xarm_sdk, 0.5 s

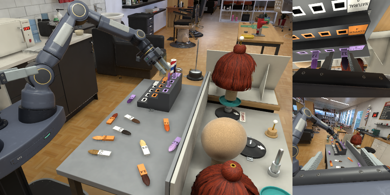R 342 -87 358, 29 95 -7, 93 -27 24, 110. L 538 582 141, 72 -4 -69, 16 98 11, 42. Base. Camera 836 -460 559, -32 82 -48, 93 36 -2
right.set_servo_cartesian([342.2, -87.1, 357.8, 106.4, -75.4, 146.9])
right.set_gripper_position(850)
left.set_servo_cartesian([538.2, 581.6, 141.4, 170.7, 45.2, 163.9])
left.set_gripper_position(321)
base.move(0.0, 0.0, 0.0)

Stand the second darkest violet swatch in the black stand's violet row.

right.set_servo_cartesian([342.2, -87.0, 357.8, 106.1, -75.4, 147.2])
left.set_servo_cartesian([494.9, 555.1, 137.4, 163.8, 29.1, 145.4])
base.move(0.0, 0.2, 0.0)
